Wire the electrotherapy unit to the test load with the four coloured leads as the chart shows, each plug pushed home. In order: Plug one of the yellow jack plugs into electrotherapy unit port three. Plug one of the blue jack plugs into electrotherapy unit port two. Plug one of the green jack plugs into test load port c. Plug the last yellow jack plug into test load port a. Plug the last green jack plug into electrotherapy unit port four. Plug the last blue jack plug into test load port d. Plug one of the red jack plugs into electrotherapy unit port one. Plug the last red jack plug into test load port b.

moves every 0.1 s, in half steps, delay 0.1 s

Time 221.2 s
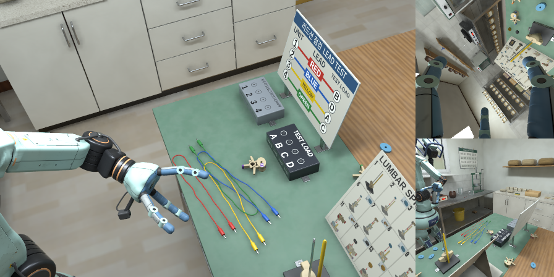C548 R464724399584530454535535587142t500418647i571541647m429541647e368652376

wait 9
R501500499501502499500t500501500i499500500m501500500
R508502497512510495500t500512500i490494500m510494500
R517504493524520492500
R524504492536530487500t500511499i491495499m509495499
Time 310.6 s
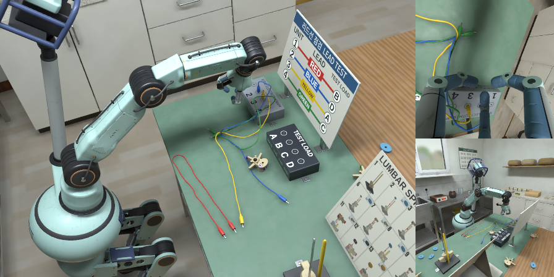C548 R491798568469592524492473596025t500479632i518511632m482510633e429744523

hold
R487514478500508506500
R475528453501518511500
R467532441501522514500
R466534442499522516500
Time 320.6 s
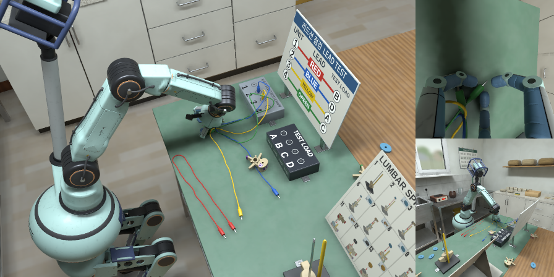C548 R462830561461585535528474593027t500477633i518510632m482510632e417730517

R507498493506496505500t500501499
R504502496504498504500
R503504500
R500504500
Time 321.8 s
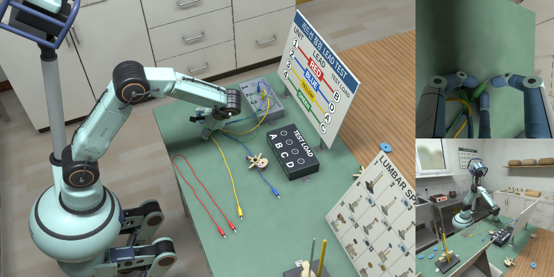C548 R464830560457582538527472592026t500478632i518510632m482510632e419732517

R501498501500498500500
R504500498499494499500t500499501
R505502497498488496500
R507502495498486496500t500500499
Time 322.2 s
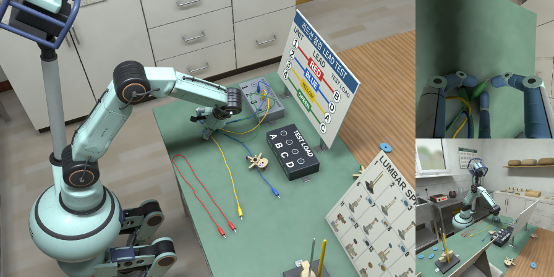C548 R464829559457583536524472593027t500478633i518510632m482510632e420733517

R510502495497486495500
R510502495497486495500
R508502497497488497500
R504504498499492499500
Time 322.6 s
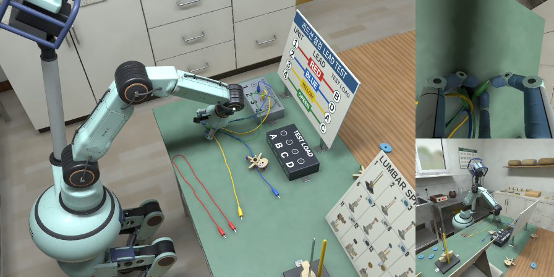C548 R466830558456585529512474596026t500478632i518510632m482510632e421734518

R501506499
Rt500501500i499499499m502499499
R500506500t500503499i496498498m504498498
Rt500505498i493496496m507496496
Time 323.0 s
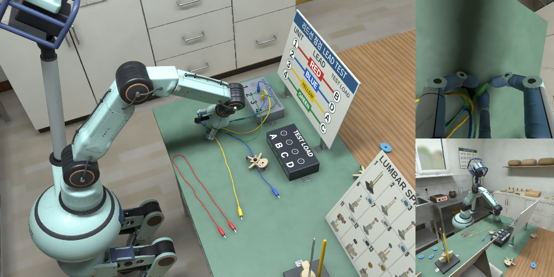C548 R466830558456586528510474596025t500479632i518510632m483510632e421734518

Rt500500501i501501501m498501501
Rt500499502
Rt500497503
Rt500497503i502501501
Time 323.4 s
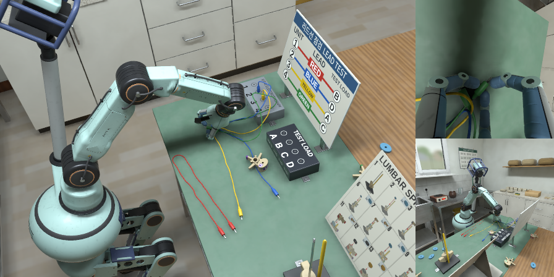C548 R466830558456586528510474596023t500481632i517510632m484510632e422734519

hold
Rt500497502
R500504500500498500500t500503501i496498500m503498501
R500506500500490500500t500504501
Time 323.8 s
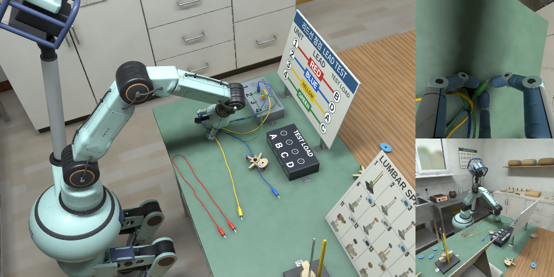C548 R466830558456586528510474596024t500481632i518510632m483510632e421734518

R500508503501482501500t500505500i496498500
R502510504501478501500t500504500i496498500m504497500
R502510504500476500500t500504500i496498500m504498500
R502510504500484500500t500498500i496497500m499500500
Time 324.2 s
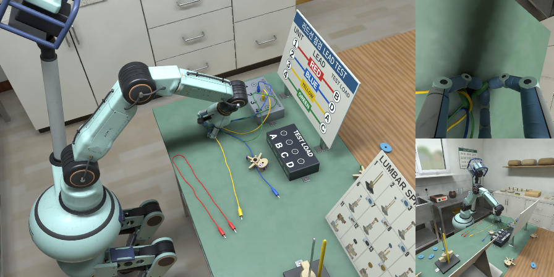C548 R467830558453586520495475597012t500487632i513507632m488508632e424737520

R499508504i496497500
R499502501501498501500t500502499i497498498m502497498
R499496501501498501500t500504499i496498497m504496498
R490494502501494501500
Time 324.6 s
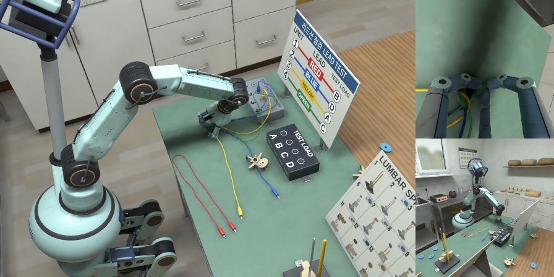C548 R467830558452586519492474596011t500486632i511506632m488507632e424737521

R479494505501488501500t500504498m505497497
R465496506500482500500t500505497i496497497m506496496
R454496507500478500500i495497497m507496496
R445496504500478500500t500506497i494497496m507495495
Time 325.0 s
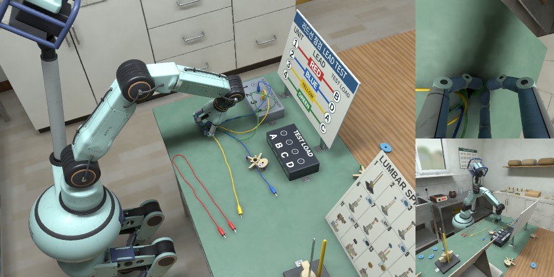C548 R461829559450586514482474595010t500487632i510506632m488507632e422735522

R439498502500478500500t500506496i494496495m508495494
R442498502500484500500
R449500500499492501500t500507495i492495494m509494493
R457502499
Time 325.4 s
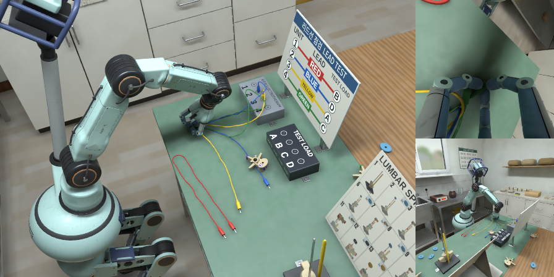C548 R447829559449586507469474592010t500487633i510506632m488507632e413729522

R466500499t500508494i491495493m511493492
R473500497
R480500498t500509494i490494492m512493491
R490500499
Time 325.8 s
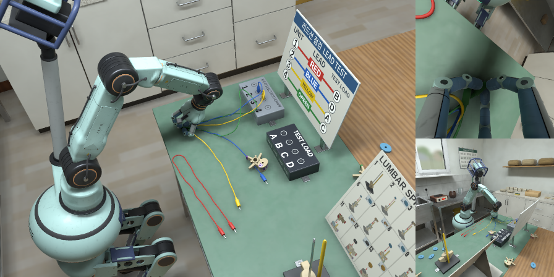C548 R441829559449586507469474592010t500487632i510506631m488507632e410727521

R497500500
hold
hold
hold
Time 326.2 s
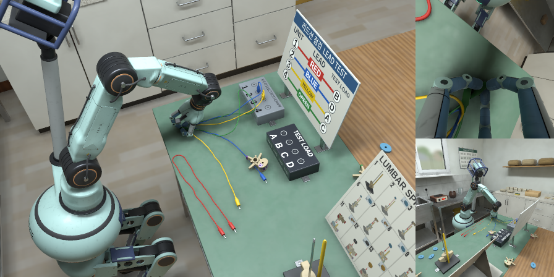C548 R440829559449585507469474592009t500487632i510506631m488507632e410726521

hold
hold
hold
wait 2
R500488500
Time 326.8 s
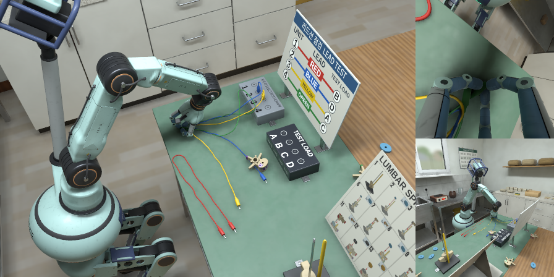C548 R440829559449585507469474592009t500487632i510506631m488507632e410726521

R501474499502500504500
R504464493502498513500
R508460488501494523500
R508464485501488525500t500510494i490494493m513491490
